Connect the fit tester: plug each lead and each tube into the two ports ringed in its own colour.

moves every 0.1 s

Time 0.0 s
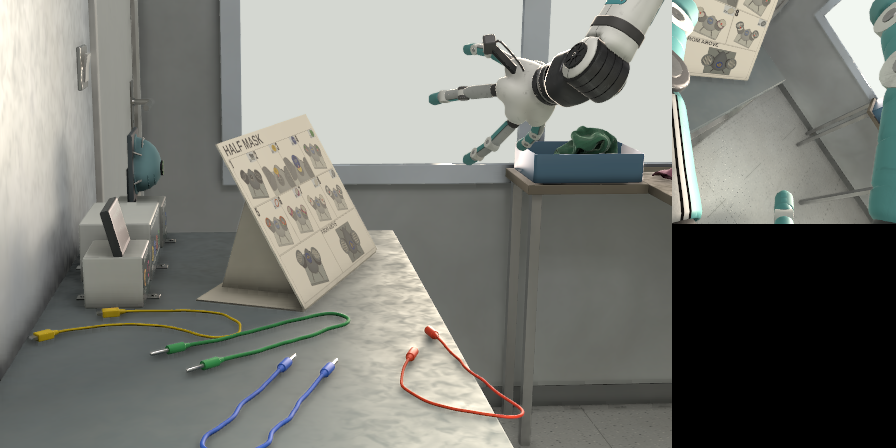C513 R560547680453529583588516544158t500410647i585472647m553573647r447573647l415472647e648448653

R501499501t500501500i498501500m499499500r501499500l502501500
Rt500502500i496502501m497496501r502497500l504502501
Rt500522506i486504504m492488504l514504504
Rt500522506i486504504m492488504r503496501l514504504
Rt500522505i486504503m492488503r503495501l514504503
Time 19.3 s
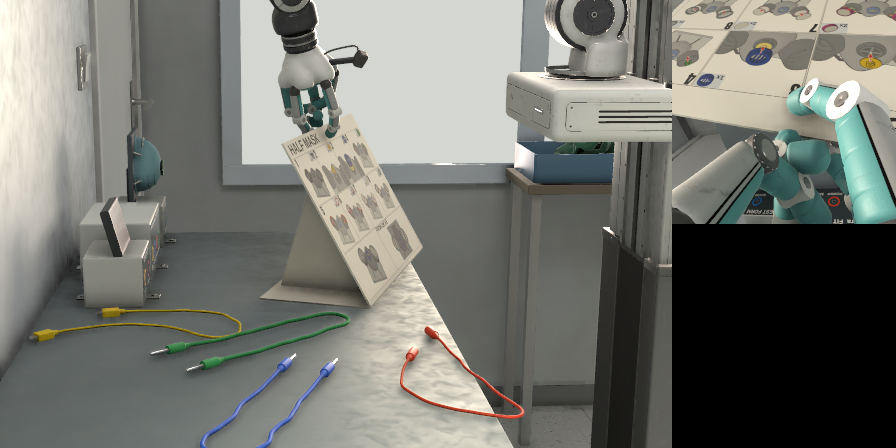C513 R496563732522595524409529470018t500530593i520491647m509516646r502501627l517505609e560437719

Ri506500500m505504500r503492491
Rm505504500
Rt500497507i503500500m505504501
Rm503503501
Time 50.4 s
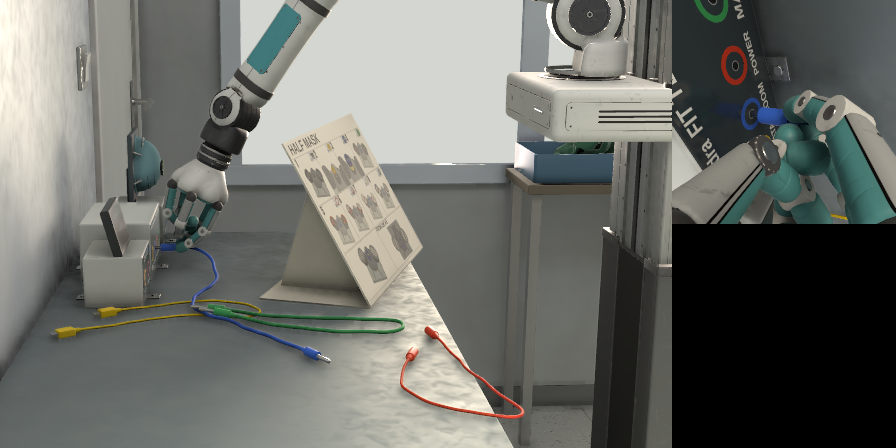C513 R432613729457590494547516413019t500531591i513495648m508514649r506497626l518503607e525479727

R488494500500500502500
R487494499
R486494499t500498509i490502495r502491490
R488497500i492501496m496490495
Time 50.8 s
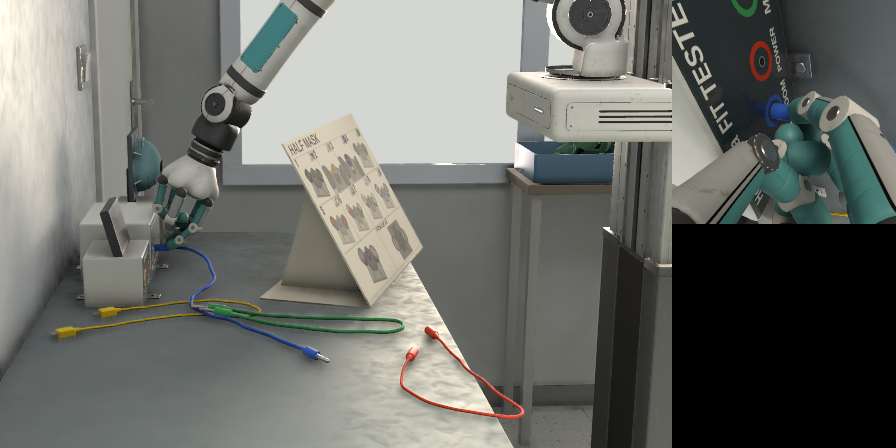C513 R427611729457590494547516413021t500531592i515498648m510515650r506497626l518503607e524480727

R491500500
Rt500497508i490500496
Ri490501496m496490496
Rt500497508
hold
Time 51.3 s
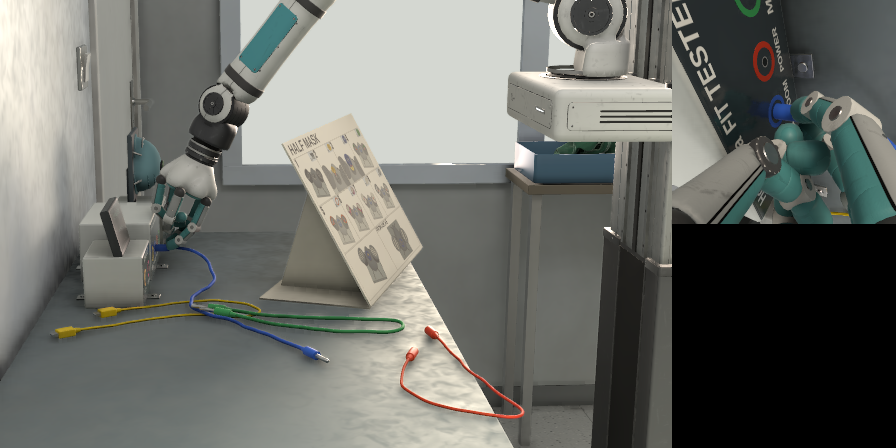C513 R427611729457590494547516413022t500531591i517499649m511516650r506497626l518503607e524481727

hold
R496502500
R499502500
R503503501
R507504501500500501500
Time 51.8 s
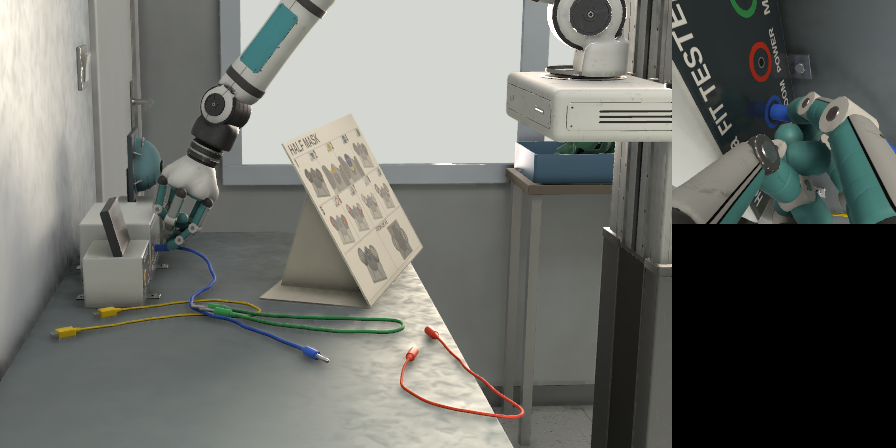C513 R428611729457590494547516413020t500531592i514498648m508514649r506497626l518503607e524480727

R508503501t500497508
R508502501i497503498m502493498
Rt500497508i499504499m505495500
Rm507497500
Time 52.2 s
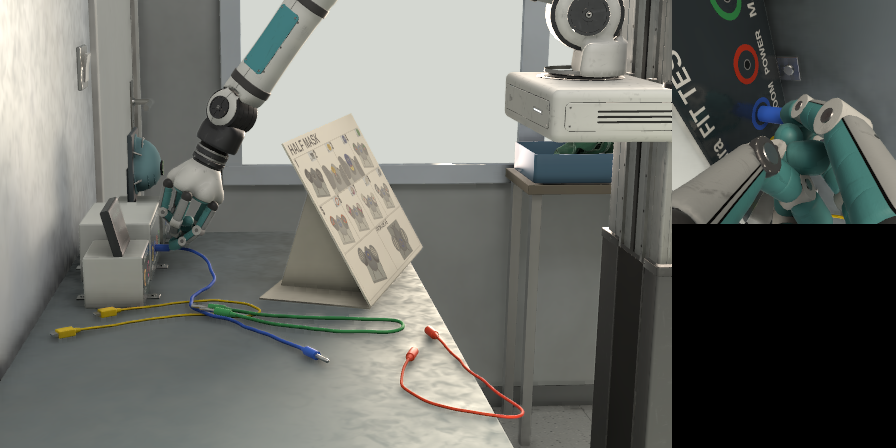C513 R430612729456590494547517413017t500531591i510497647m504511647r506497626l518503607e524479727

Rt500497509m507497501
R503500501
hold
hold
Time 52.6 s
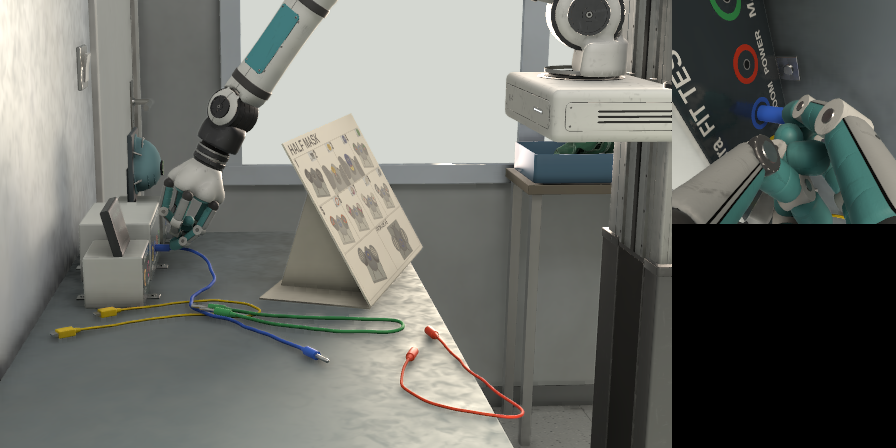C513 R430612729456590494547517413018t500531592i510497647m505511648r506497626l518503607e524479727

Ri506498500m503505500
hold
hold
Rt500497508i506498500m504504500
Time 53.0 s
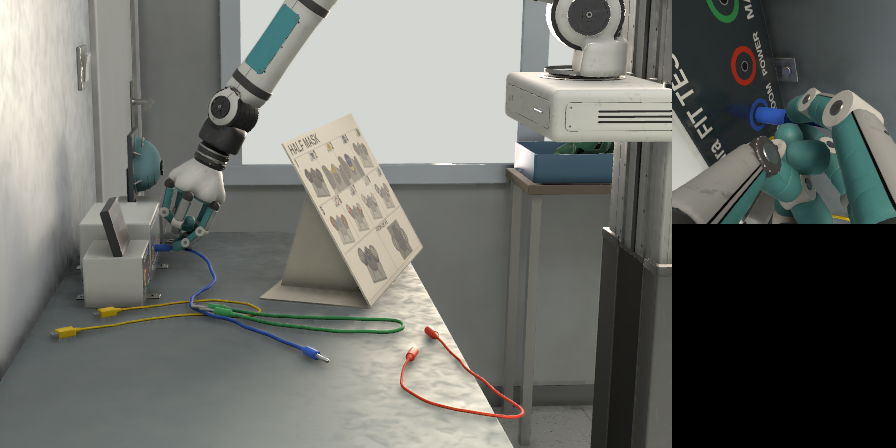C513 R430613730456590494547517413020t500531592i516496647m506515647r506497626l518503607e525479727

Ri506498500m505505501
Rt500497508i505498500m505503500
Rt500497509m505502500
hold
Ri501499500r503492490
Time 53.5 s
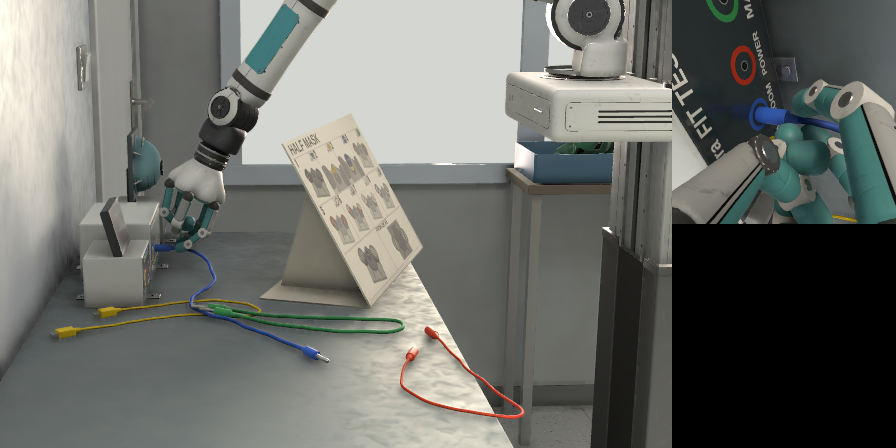C513 R430613729456590494547517413023t500531592i521494647m511518647r506497626l518503607e524479727

hold
Rm502500500
Rt500497508
R502498501
R504494501
R506489500500501500500
R510482497500504500500t500497509
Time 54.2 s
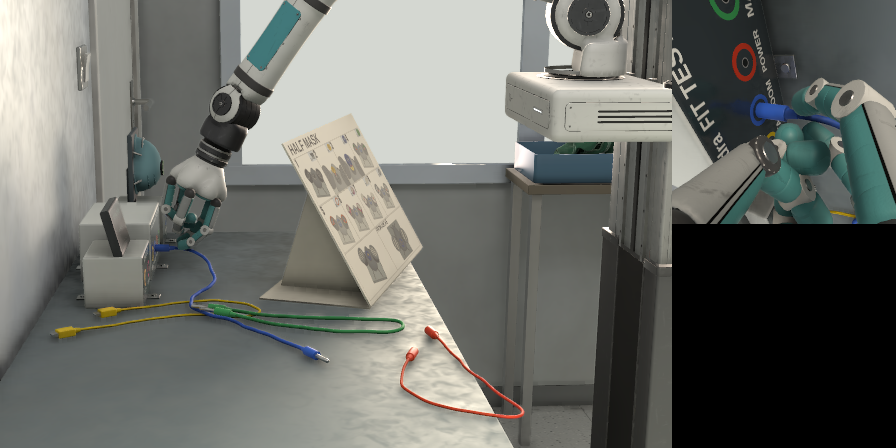C513 R431610729456590494546517413024t500531591i521493647m512518647r506497626l518503607e525477727

R513480493500508499500
R511485491500511499500r502491490
R507493491500511499500
R505497492500511499500
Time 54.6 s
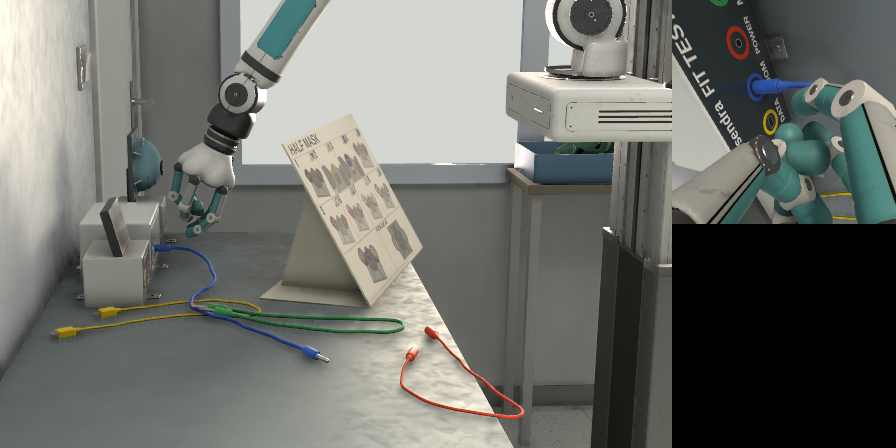C513 R435605726457590500534517407024t500531591i521493647m513518647r506497626l518503607e528470723

R505498492499511499500
R505498491499512499500t500497508
R505498490500513499500
R505499489500515499500t500497508
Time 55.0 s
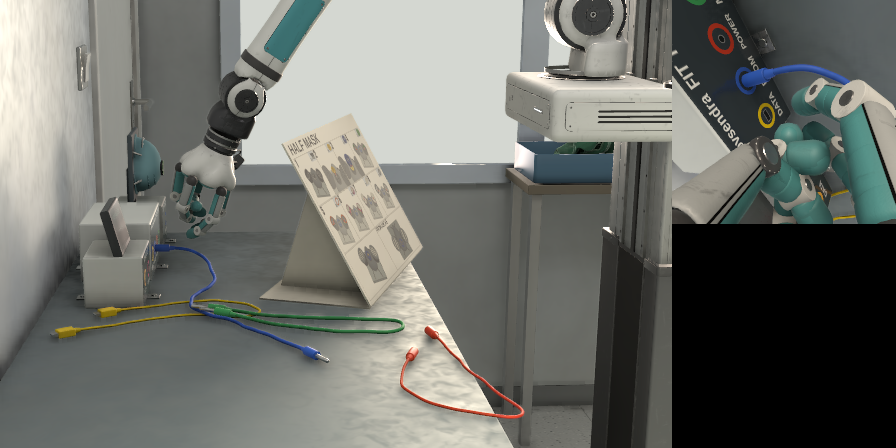C513 R437604722459591507518516403024t500531591i521493647m513518647r506497626l518503607e529469719

R505499489500516499500t500497509
R505499487499518499500
R507500482499522499500
R508501479499527499500t500497508
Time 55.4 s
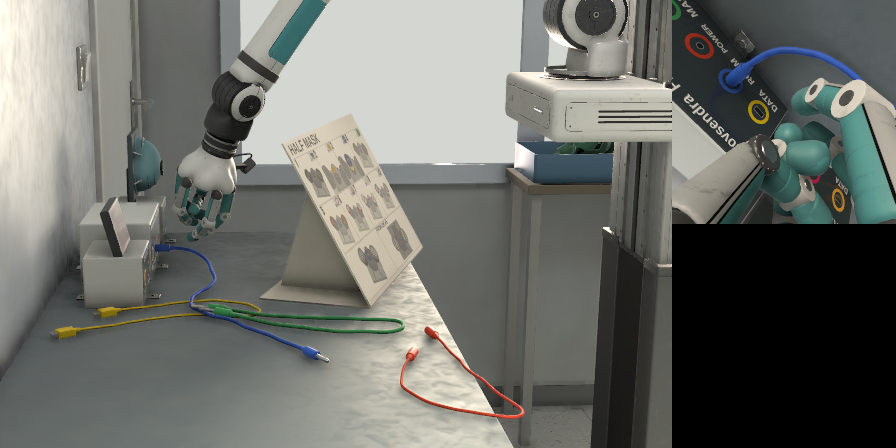C513 R439604717463592515496515401024t500531592i521493647m513518647r506497626l518503607e529469712

R509501478499529498500
R509500478498529498500
R510499478498529499500t500497508
R510500479498529499500
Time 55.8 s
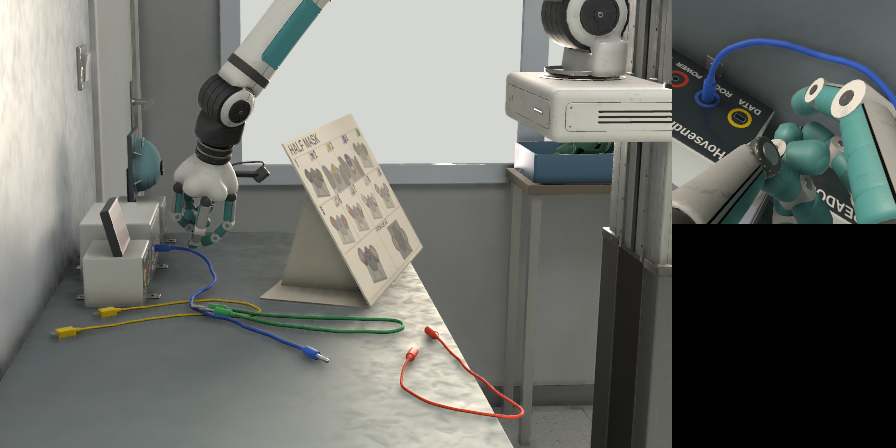C513 R443605707476593528451514414024t500531592i521493647m513518647r506497626l518503607e528473703

R510500478498529499500t500497508
R510500478498529499500
R510500478498529499500
R510500478497529499500t500497508
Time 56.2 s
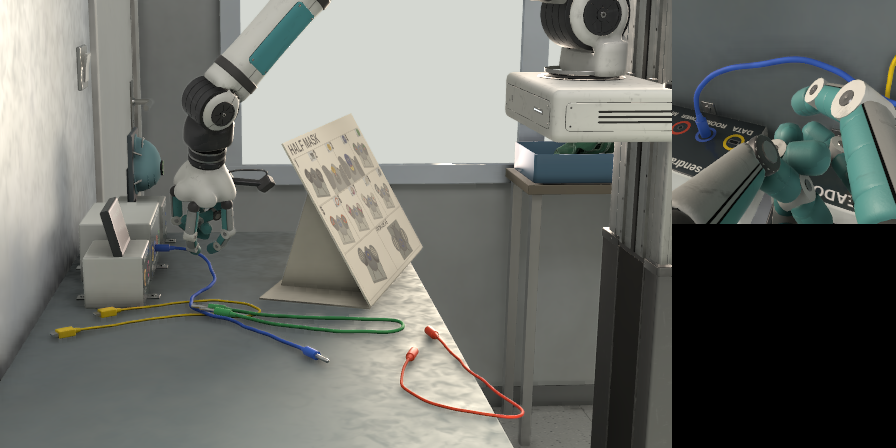C513 R447605698489594533422513438024t500531592i521493647m513518647r506497626l518503607e527478697

R510500478497528500500t500497508
R510500478498528500500
R510500478498529500500
R511500478497529500500t500497508
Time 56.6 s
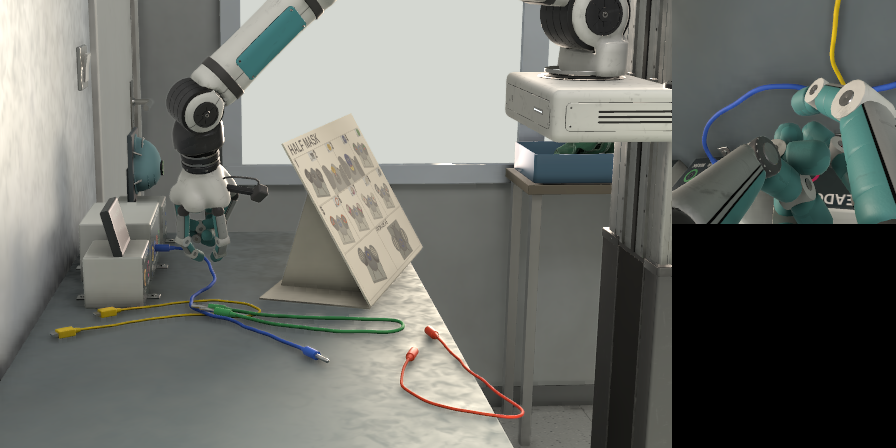C513 R452606687505595532402511481024t500531591i521493647m513518647r506497626l518503607e526484693

R511500478497528501500
R512500477498528501500t500497508
R512499477499529500500t500497509
R512498477499529500500
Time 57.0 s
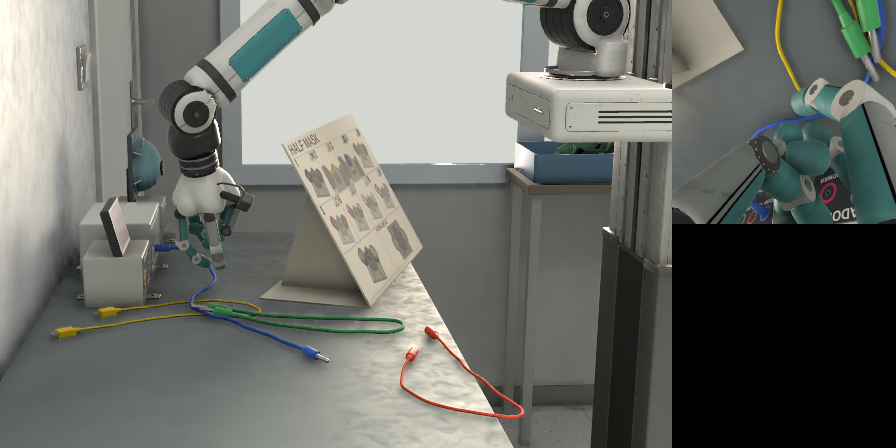C513 R457606676516596525403510523024t500531592i521493647m513518647r506497626l518503607e526488690

R513498477499529501500
R514497477499529501500
R514496477499528500500
R514496477499528500500
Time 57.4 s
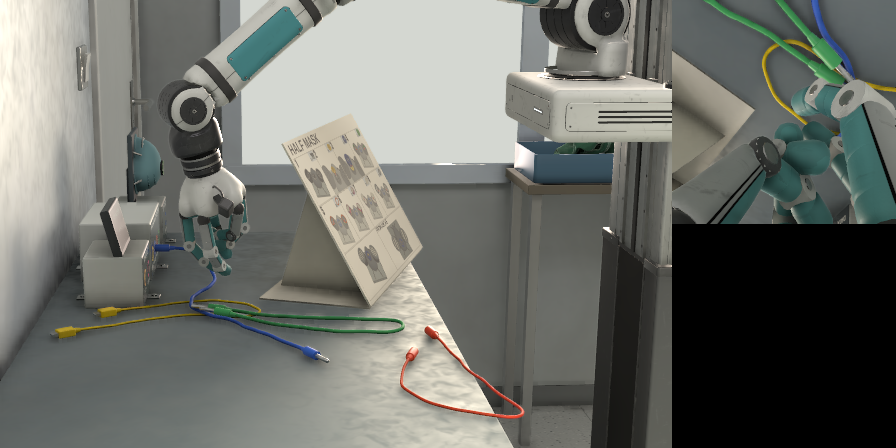C513 R462605666523596517419509557024t500531591i521493647m513518647r506497626l518503607e527488688

R515495477500529500500t500497508
R516495477500529500500
R516494477500529499500t500497508
R515493477500529499500t500497509
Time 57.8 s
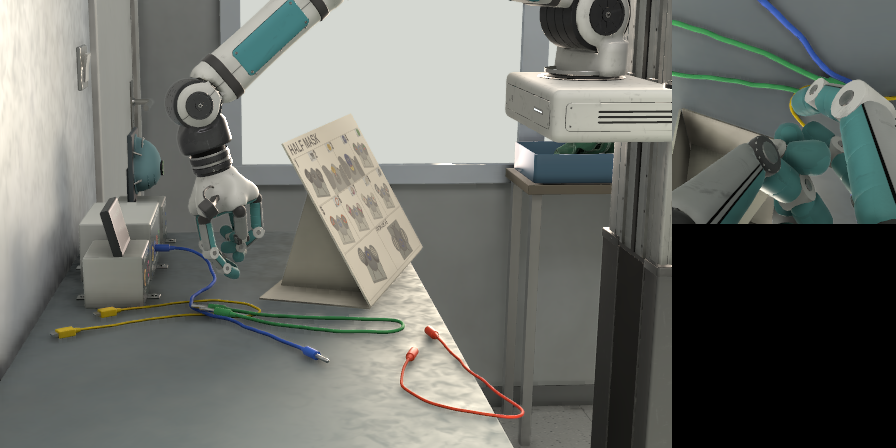C513 R469604654528596504455509589024t500531591i521493647m513518647r506497626l518503607e529485686

R516493477500529499500
R516493478499529498500
R516493478499528498500
R516494478499528499500
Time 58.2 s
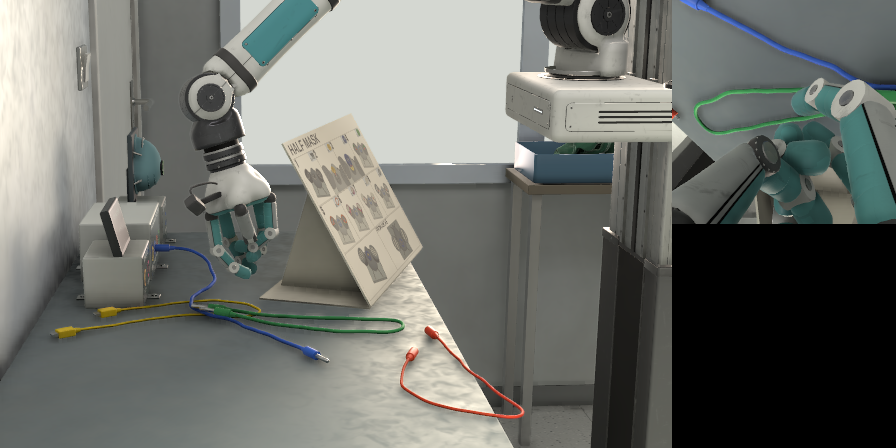C513 R476601644530595492496510599024t500531591i521493647m513518647r506497626l518503607e531480684

R516493477499529499500
R515493478499529499500t500497508
R514493479499528499500
R514493481499525499500t500497508
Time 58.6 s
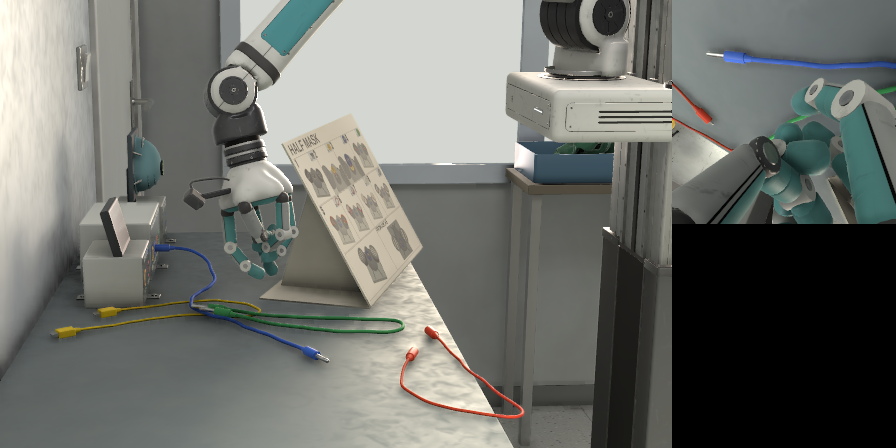C513 R482599633524595479538510592024t500531591i521493647m513518647r506497626l518503607e536473683

R512494484499521499500t500497509
R509496488499517499500
R506497492499512499500
R505497495499507500500
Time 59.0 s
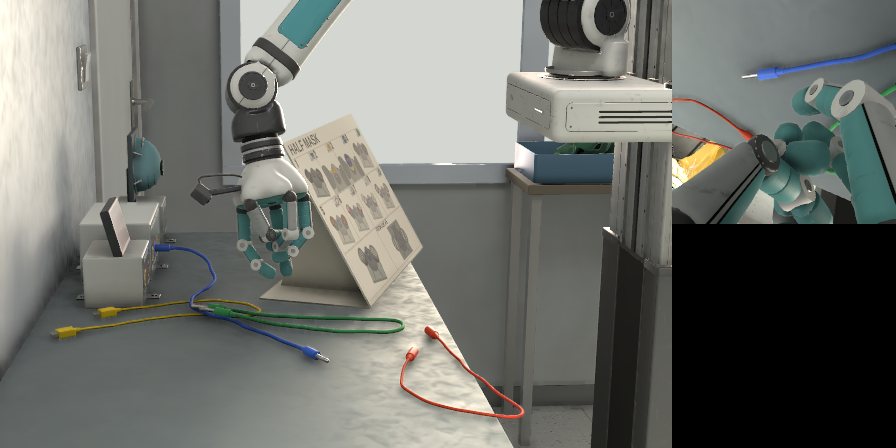C513 R485597627520594473561510579024t500531592i521493647m513518647r506496626l518503607e539469682

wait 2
Rt500497508
hold
Rt500497508
Rt500497509
R501499502
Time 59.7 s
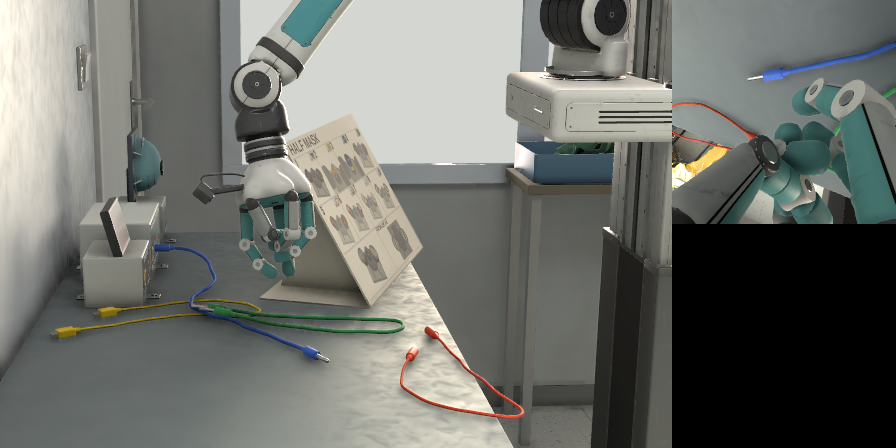C513 R486597626519594472562511577024t500531592i521493647m513518647r506496626l518503607e539468681

hold
hold
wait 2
R503503499t500497508
R505508497
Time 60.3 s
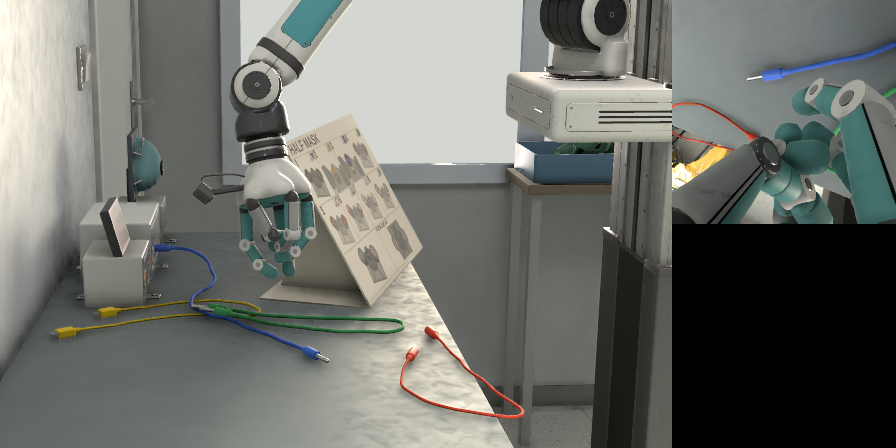C513 R486598626519594472562511577024t500531591i521493647m513518647r506496626l518503607e539469681

R507516493t500497508
R509523491500499500500t500497509
R512529488
R512531487500499500500
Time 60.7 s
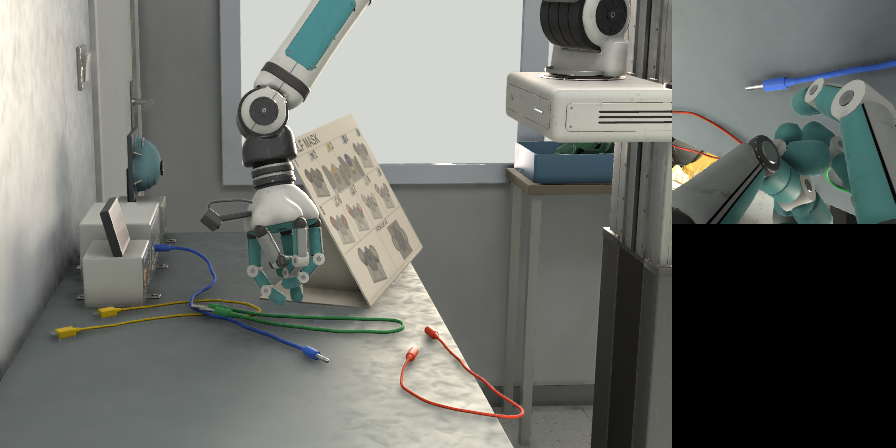C513 R489607622519594472562511578024t500531592i521493647m513518647r506496626l518503607e538475677

R511528489500499500500
R508522492
R506517495t500497508
R504513498
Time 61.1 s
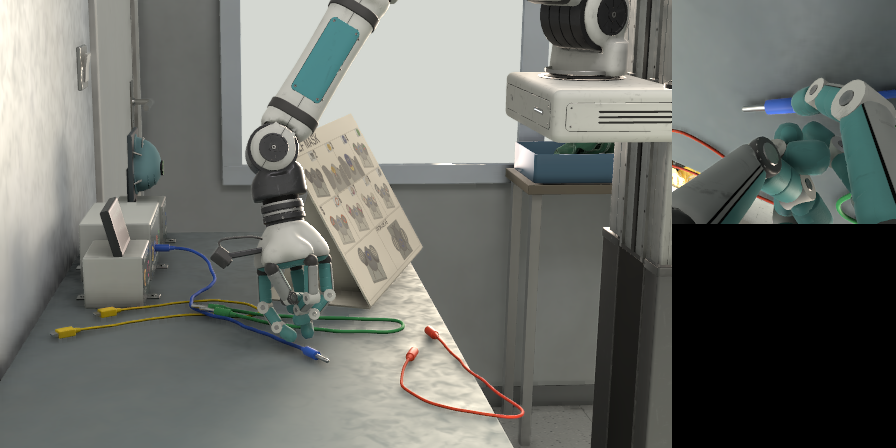C513 R493618618520594473561510579024t500531591i521493647m513518647r506496626l518503607e537482673

R503510499
R502507499500499500500
R501504500
R501501501
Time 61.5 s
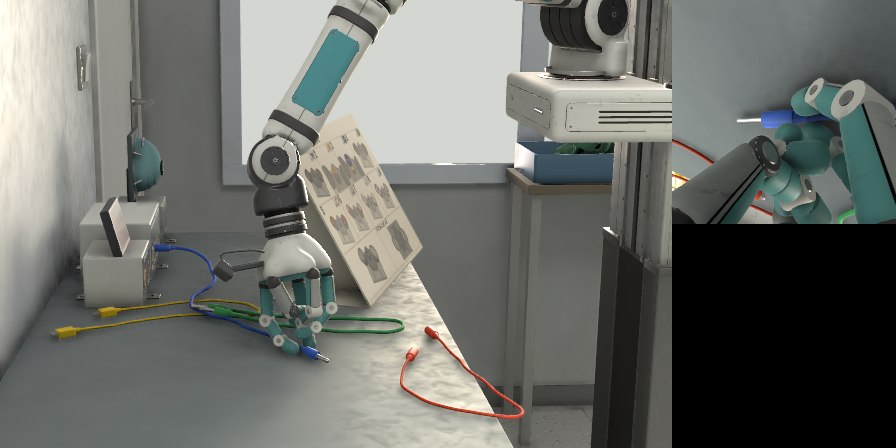C513 R493622617520594473560510579024t500531592i521493647m513518647r506496626l518503607e536485672

Rm501500500
Rt500497508m502500500
Ri494502500m497495500
Rm497495500
Rt500497508m497495500
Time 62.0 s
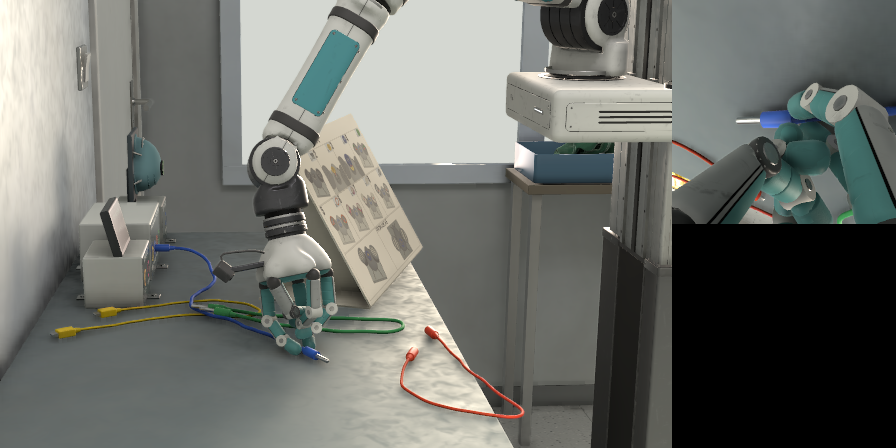C513 R493622617520594473560510579022t500531591i517494647m511514647r506496626l518503607e536485672

Rm497495500
Rt500497509m496495500
Ri497501500
Ri497502500m496495499
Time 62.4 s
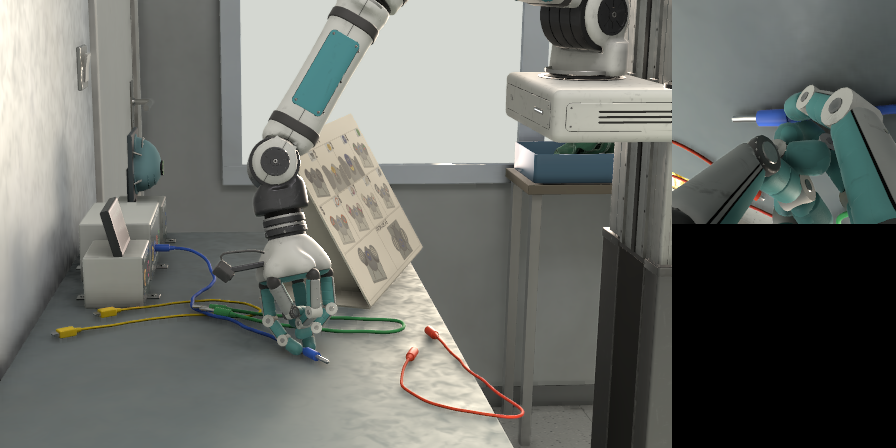C513 R493622617520594473560510579019t500531592i515493647m508512648r506496626l518503607e536485672

Rm496494497
Ri497502500
Rm498495498
hold
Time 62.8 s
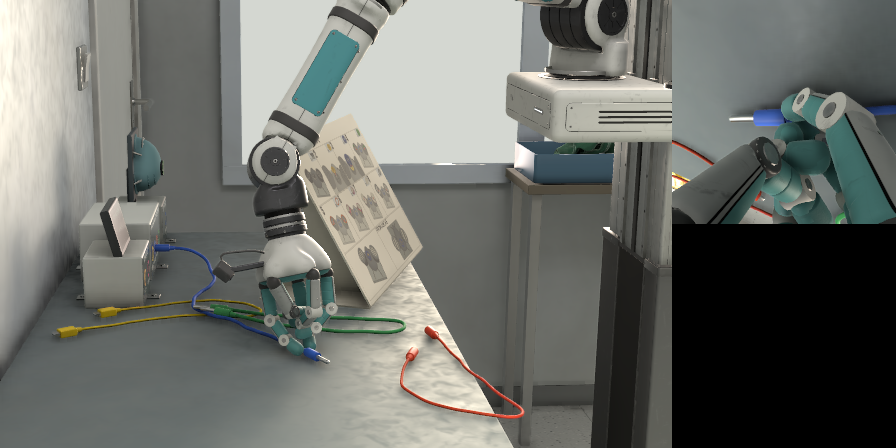C513 R493622617520594473560510579017t500531591i513493648m505510647r506496626l518503607e536485672

hold
hold
R501498501
R501497501
R501493501
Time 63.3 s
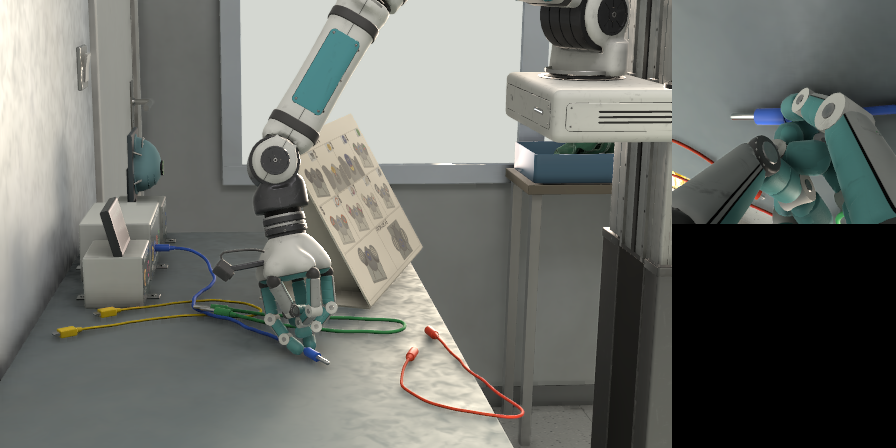C513 R493621617520594473560510579017t500531592i513493648m505509647r506496626l518503607e536485672

R499488503500499500500
R495481508500495501500
R489476514500490501500
R481475523501482502500
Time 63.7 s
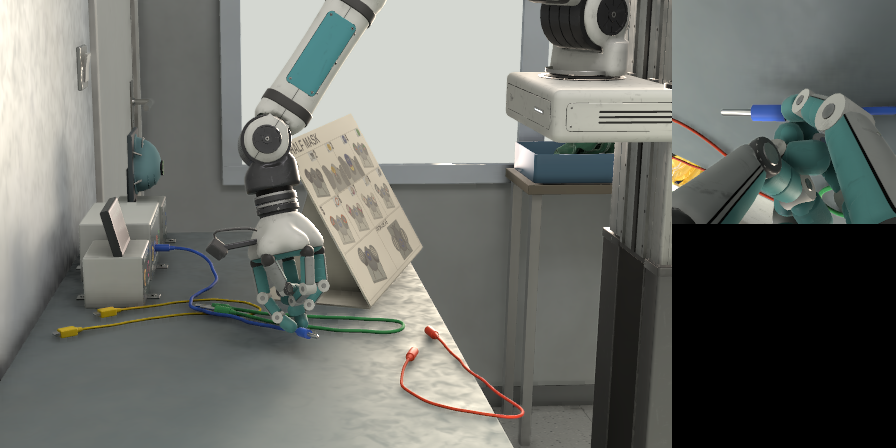C513 R490613621522594475551511585016t500531591i512494648m505508646r506496626l518503607e537481675

R474476530502476503500
R469476534502474504500t500497508
R469476536502472504500
R469476537501472504500t500497508
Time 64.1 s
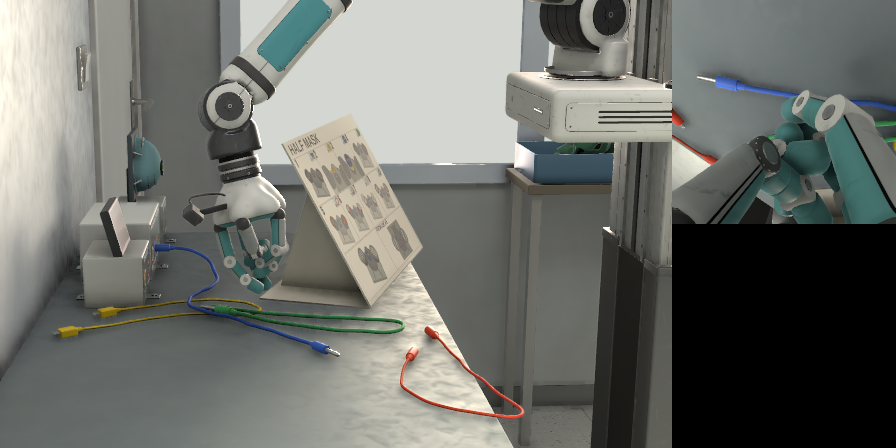C513 R476603636524596487513510599016t500531592i512495648m505507646r506496626l518503607e534480681

R469476537501472504500
R468476537501472504500
R469477537500472504500t500497508
R472480538499472504500r502492490
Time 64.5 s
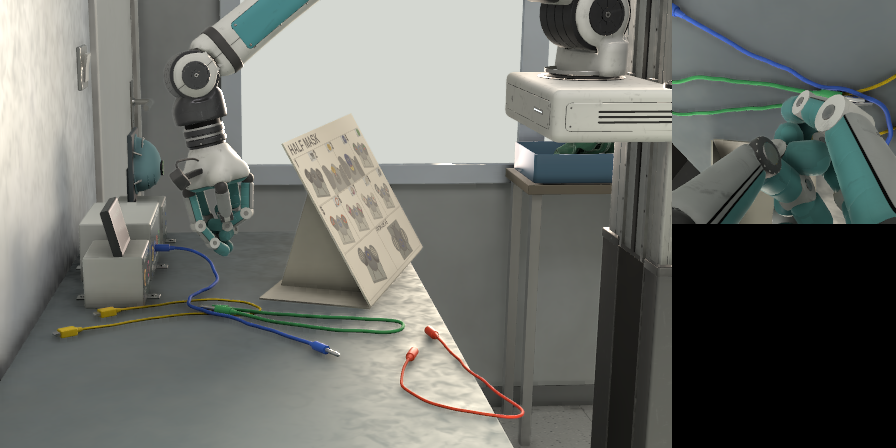C513 R463594652522598496471510595016t500531591i512495648m505507646r506496626l518503607e530480687

R476482540499472503500
R481485541500471502500t500497508
R485488542500471501500
R490492543500472499500t500497508
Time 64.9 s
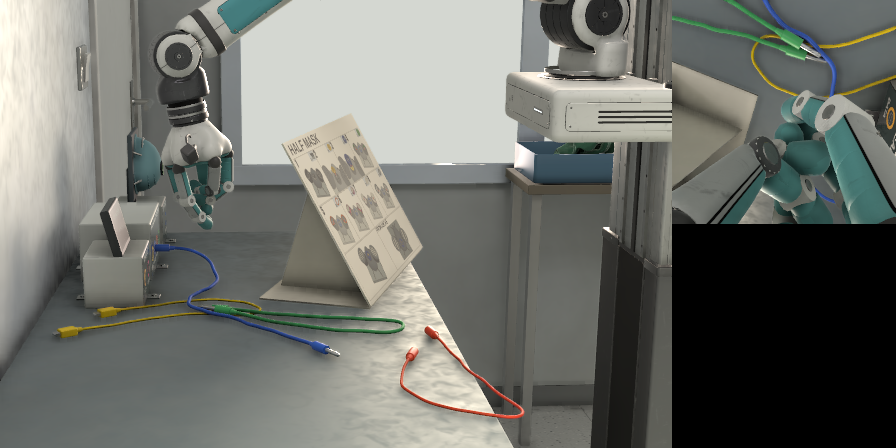C513 R455589668520598503438510578016t500531591i512495648m505507646r506496626l518503607e528478694

R493494545500472499500t500497509
R496497545500471498500
R499498545501471498500
R500499545502472498500
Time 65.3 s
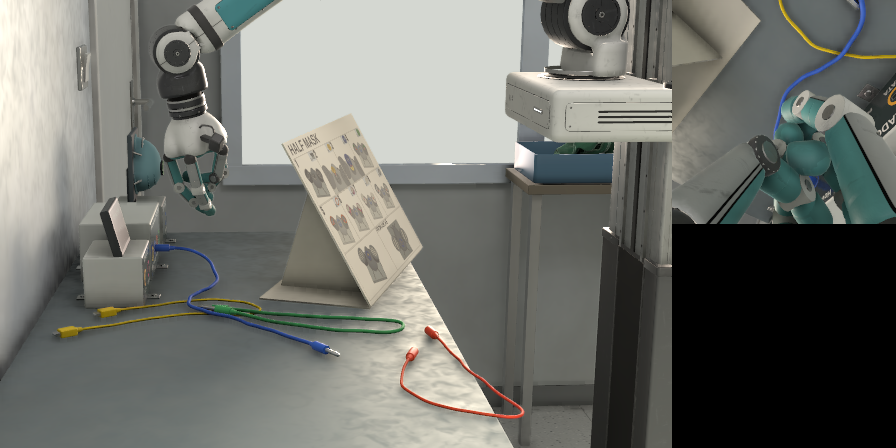C513 R452587689519597513409512541016t500531592i512495648m505507646r506496626l518503607e527476701

R500499545502472498500
R500499544502472498500
R500499544502472499500t500497508
R499499544502472499500
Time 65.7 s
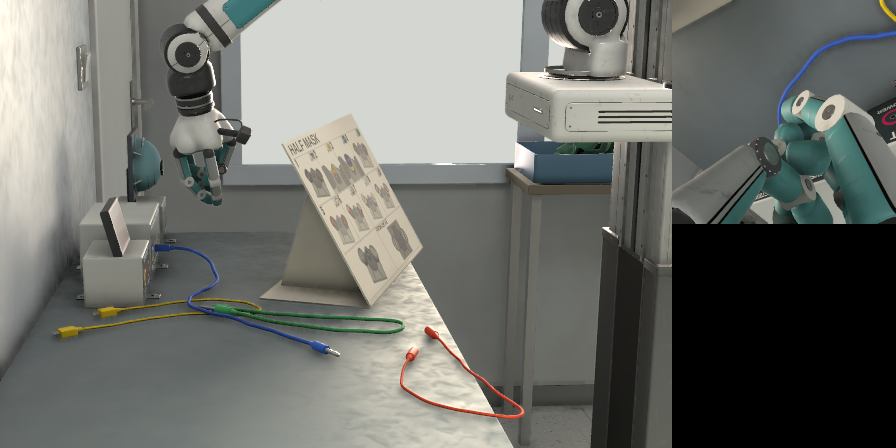C513 R452587708514597522401514501016t500531591i512495648m505507646r506496626l518503607e528472707

R500499543503471499500t500497508
R500499543503471499500t500497509
R500498543503472500500
R500499543503472500500
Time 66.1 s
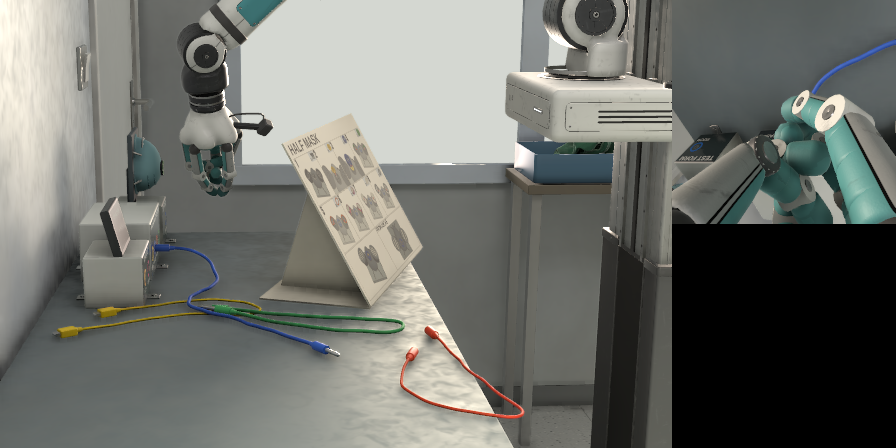C513 R451587727504595530410516460016t500531592i512495648m505507646r506496626l518503607e530467713

R500499543503472500500
R499500542503472500500
R499502542502472500500
R499504542502471501500t500497508
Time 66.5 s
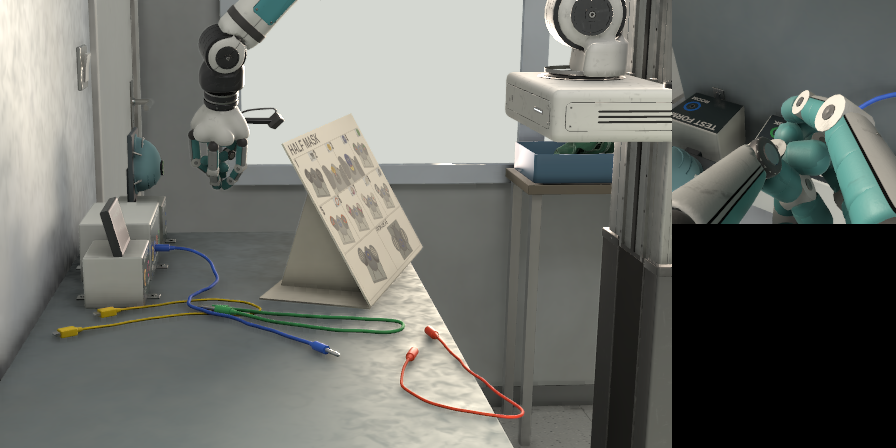C513 R450588745491594531434518427016t500531592i512495648m505507646r506496626l518503607e533463721

R499506541502471501500
R498509540502472501500t500497508
R497512540502472501500t500497509
R496516539501472500500
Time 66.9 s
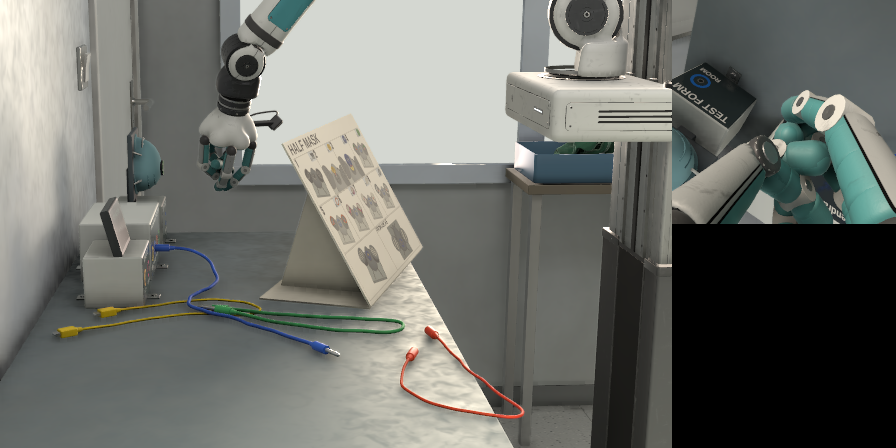C513 R448592760479594528465519408016t500531592i512495648m505507646r506496626l518503607e534462731

R496518537501473500500
R496518534501476501500
R496516530501478501500
R496515528501479500500
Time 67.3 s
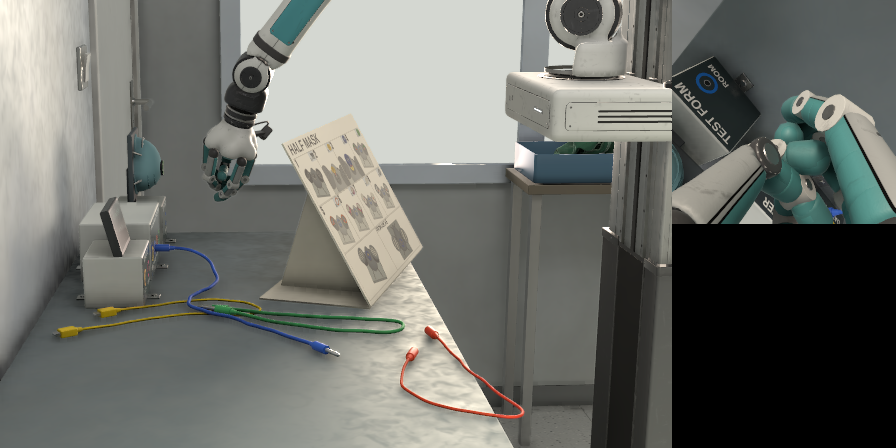C513 R446601776469593518504520402016t500531591i512495648m505507646r506496626l518503607e533468742

R495516527501480500500t500497508
R494516526501480500500
R492517524501481500500
R488518521501483501500t500497509
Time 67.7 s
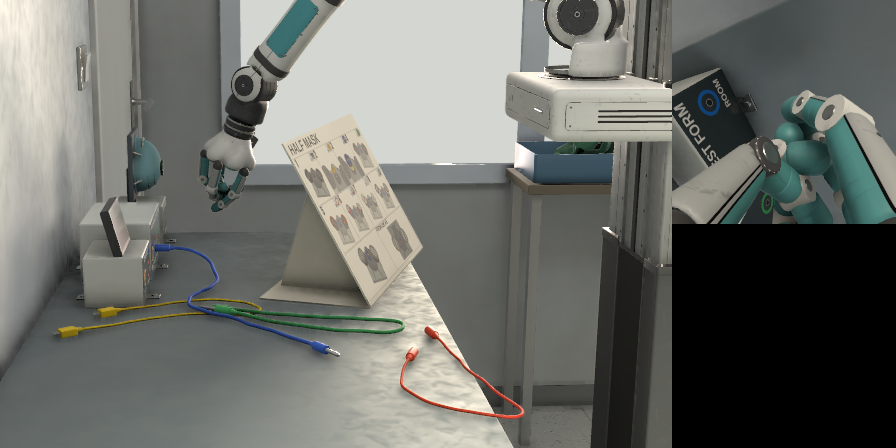C513 R442609787466593510530521407016t500531592i512495648m505507646r506496626l518503607e531477751

R487517515501488501500
R489512507501493500500
R493506502
hold
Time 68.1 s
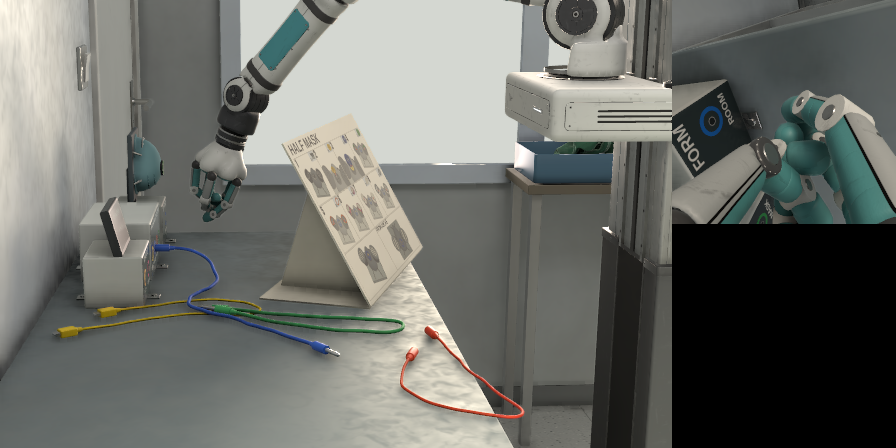C513 R437614790465593507539521410016t500531592i512495648m505507646r506496626l518503607e529486754

R500499499500500501500
Rt500496508
hold
Ri506500500m504505500
Rt500497509
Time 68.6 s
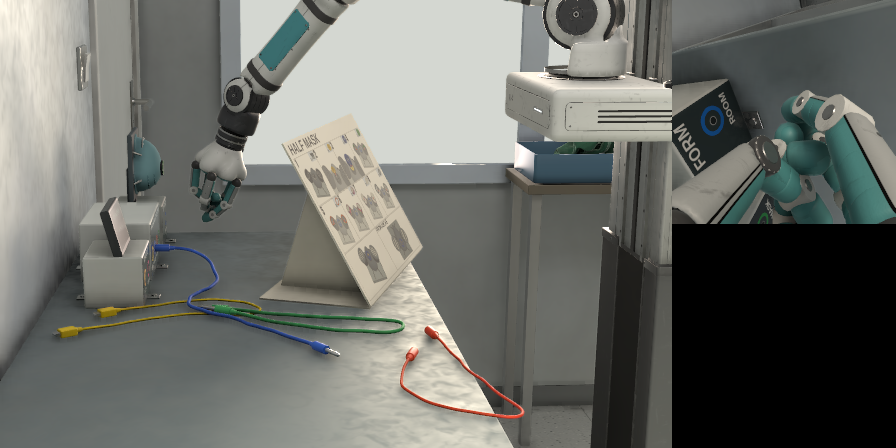C513 R437614790464593507539522410016t500531591i512495647m505508646r506496626l518503607e529487754

Ri506499500
Ri506498500m504505500
Ri505498499m504505500
Rm504505500
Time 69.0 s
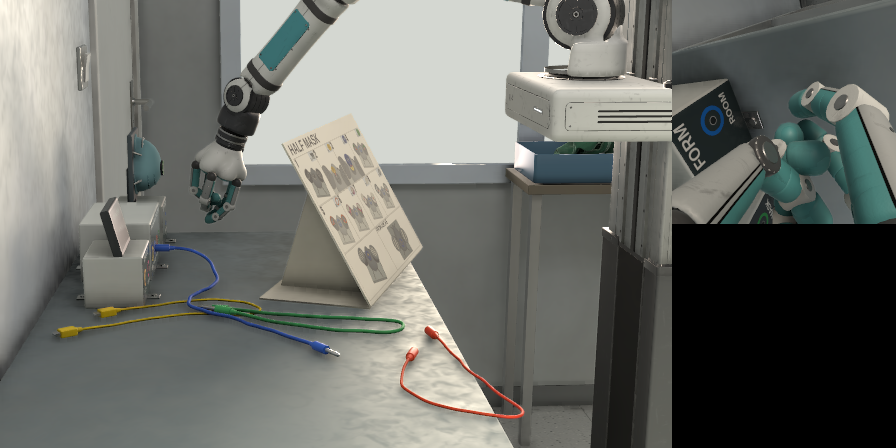C513 R437614790464593507539522410021t500531591i519494647m510514646r506496626l518503607e529487754

Rm503505501
Rt500497508i501500500m502503501
hold
Rt500497508
Rt500497509
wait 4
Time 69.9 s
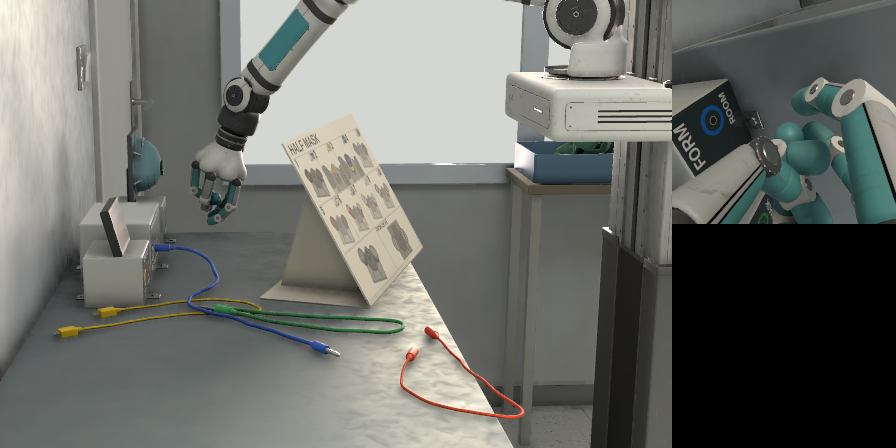C513 R437614790464593507539522410024t500531591i521493646m513518647r506496626l518503607e529487754

R501499499
R501499498t500497508
hold
Rt500497509
hold
R501498500
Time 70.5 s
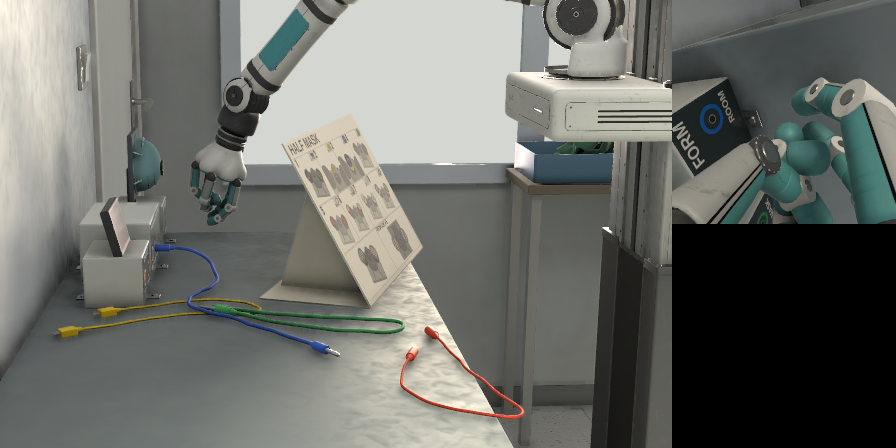C513 R437614789464593507539522410025t500531592i521493646m513518647r506496626l518503607e529487754

R503495500
R506492500
R509485498
R511480494499500500500
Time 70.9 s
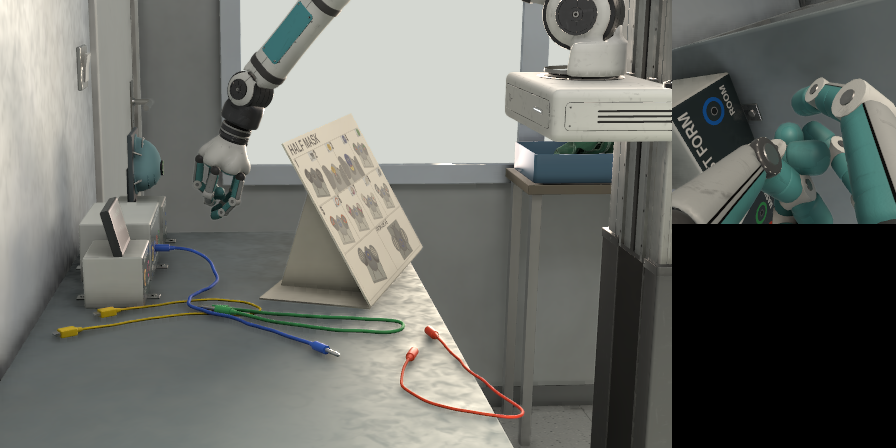C513 R439611789464593507539522410025t500531591i521493646m513518647r506496626l518503607e530483754

R507477483497500501500t500497508
R501479470495501502500
R496481462495501503500t500497508
R493483461495501503500t500497509
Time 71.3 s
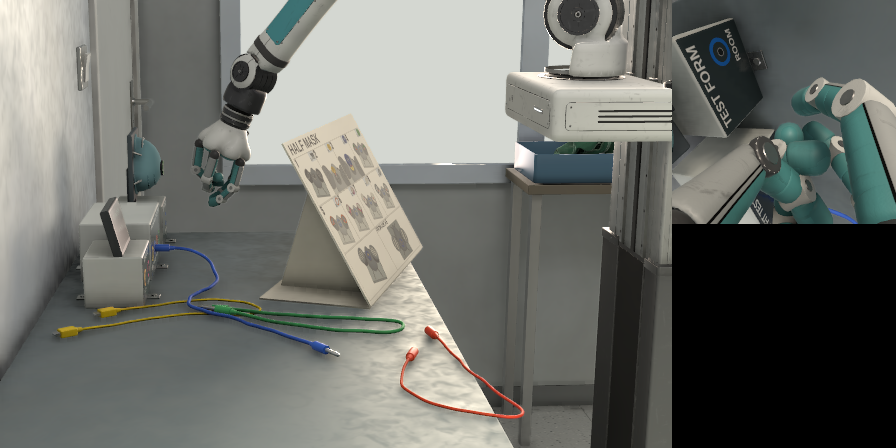C513 R439601776461592502537517409025t500531592i522493646m513518647r506496626l518503607e532473749

R494486467495501503500
R495489473496501503500
R497492481497501502500
R498494487
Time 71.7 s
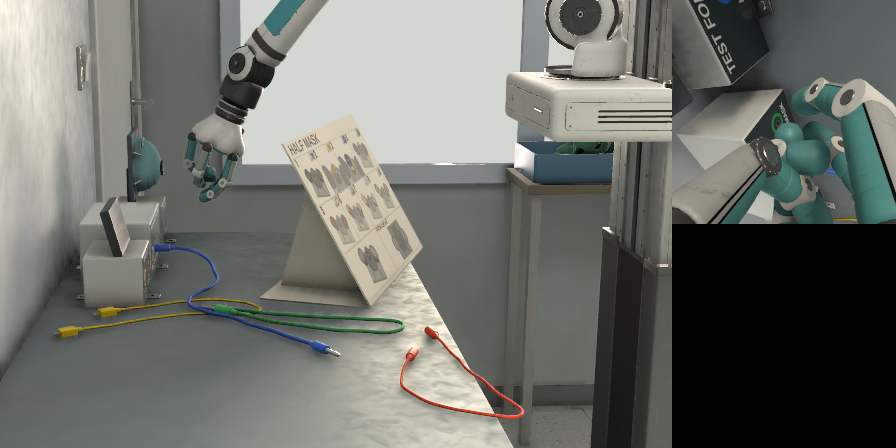C513 R437597765458591498535514407025t500531591i522493646m513518647r506496626l518503607e533469744

R500497495499500500500
R501498499t500496508
hold
R501499500
R501499500t500497509
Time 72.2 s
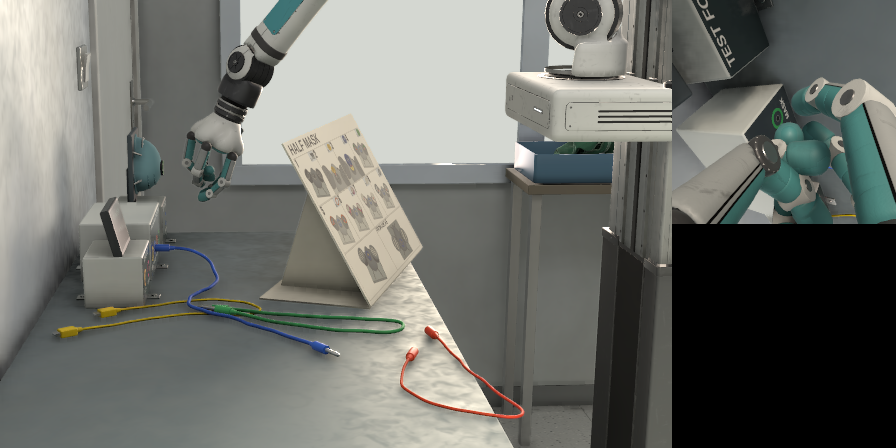C513 R437597764458591497535513407024t500531591i522493646m513518647r506496626l518503607e533469744

R502496501
R504492503
R506487506
R508482508
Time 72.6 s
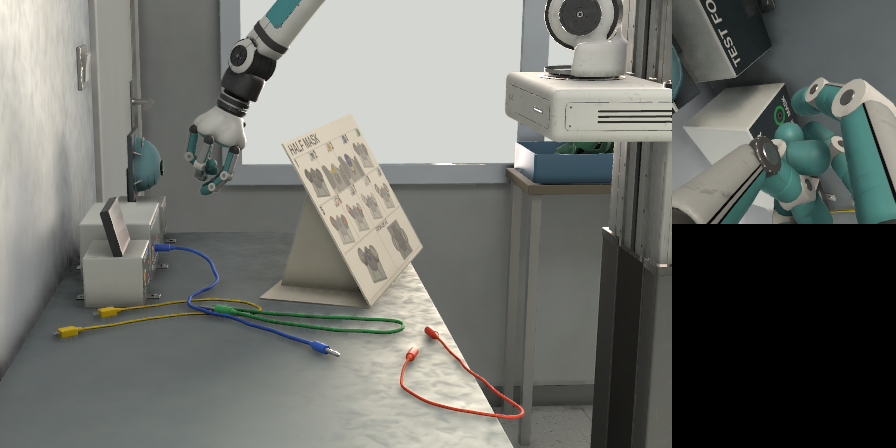C513 R438593766458591497535513407024t500531591i522493646m513518647r506496626l518503607e534466744

R511477510
R512474512t500497508
R512475511
R510478509t500497509
